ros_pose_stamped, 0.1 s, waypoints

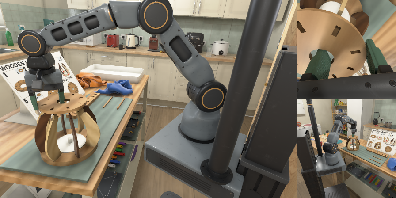R 450 364 206, 0 0 -100, 38 93 -1, 64. Base. Camera -100 600 466, 51 -76 -41, -81 -58 6
pose: {position: {x: 0.4504, y: 0.3641, z: 0.2061}, orientation: {x: -0.193, y: -0.981, z: 0.003, w: 0.001}}
gripper: {position: 0.0642}
base: {forward: 0.0000, left: 0.0000, turn_left: 0.000}

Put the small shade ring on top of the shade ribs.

pose: {position: {x: 0.4477, y: 0.3610, z: 0.2019}, orientation: {x: -0.192, y: -0.981, z: 0.001, w: 0.004}}
gripper: {position: 0.0544}
base: {forward: 0.0010, left: 0.0000, turn_left: 0.000}
